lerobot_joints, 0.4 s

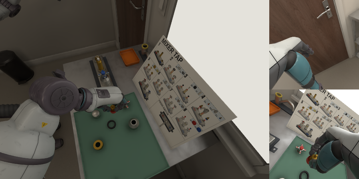R joints 140 77 -90 118 74 -73 46, 702 -388 135, 0 0 -100, 100 -4 0, 10, tips 21 42 153, 34 72 154, 9 72 154. L joints 90 67 -19 108 69 -97 24, 706 475 205, 0 0 -100, -100 0 0, 119, tips 22 14 152, 30 -130 154, 6 -130 154. Torso joints 279. Base. Camera 691 -611 618, 23 47 -85, 91 -41 2
{"right_j1.pos": 140.3, "right_j2.pos": 76.7, "right_j3.pos": -90.2, "right_j4.pos": 117.9, "right_j5.pos": 73.5, "right_j6.pos": -73.5, "right_j7.pos": 45.5, "right_grip.pos": 8, "right_thumb_x.pos": 21.3, "right_thumb_y.pos": 41.8, "right_thumb_z.pos": 152.7, "right_index_x.pos": 33.9, "right_index_y.pos": 72.5, "right_index_z.pos": 154.4, "right_middle_x.pos": 8.7, "right_middle_y.pos": 71.6, "right_middle_z.pos": 153.9, "left_j1.pos": 90.4, "left_j2.pos": 66.7, "left_j3.pos": -18.7, "left_j4.pos": 108.1, "left_j5.pos": 68.8, "left_j6.pos": -96.6, "left_j7.pos": 24.2, "left_grip.pos": 100, "left_thumb_x.pos": 21.5, "left_thumb_y.pos": 13.7, "left_thumb_z.pos": 151.9, "left_index_x.pos": 29.9, "left_index_y.pos": -129.7, "left_index_z.pos": 153.6, "left_middle_x.pos": 5.8, "left_middle_y.pos": -130.2, "left_middle_z.pos": 154.5, "t1.pos": 279.0, "forward.pos": 0.0, "left.pos": 0.0, "turn_left.pos": 0.0}

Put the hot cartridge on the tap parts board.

{"right_j1.pos": 135.5, "right_j2.pos": 84.5, "right_j3.pos": -89.3, "right_j4.pos": 113.0, "right_j5.pos": 75.1, "right_j6.pos": -67.0, "right_j7.pos": 33.6, "right_grip.pos": 0, "right_thumb_x.pos": 22.4, "right_thumb_y.pos": 51.3, "right_thumb_z.pos": 149.4, "right_index_x.pos": 32.6, "right_index_y.pos": 67.0, "right_index_z.pos": 152.8, "right_middle_x.pos": 8.3, "right_middle_y.pos": 67.9, "right_middle_z.pos": 151.8, "left_j1.pos": 90.4, "left_j2.pos": 66.7, "left_j3.pos": -18.8, "left_j4.pos": 108.1, "left_j5.pos": 68.8, "left_j6.pos": -96.7, "left_j7.pos": 24.2, "left_grip.pos": 100, "left_thumb_x.pos": 21.5, "left_thumb_y.pos": 13.7, "left_thumb_z.pos": 151.9, "left_index_x.pos": 29.9, "left_index_y.pos": -129.7, "left_index_z.pos": 153.6, "left_middle_x.pos": 5.8, "left_middle_y.pos": -130.2, "left_middle_z.pos": 154.5, "t1.pos": 278.8, "forward.pos": -0.1, "left.pos": 0.0, "turn_left.pos": 0.0}
